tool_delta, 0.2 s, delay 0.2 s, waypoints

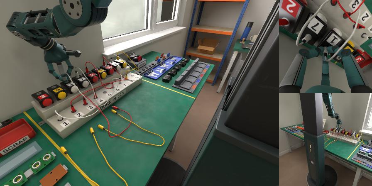R -350 300 532, 0 100 1, -46 0 -89, 5, tips 0 -12 151, 11 6 151, -7 4 150. Base. Camera 442, 1 58 82, 100 -2 0

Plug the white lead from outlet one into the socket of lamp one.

R499500499500501500508t500522487i473483479m520488485 B499500500
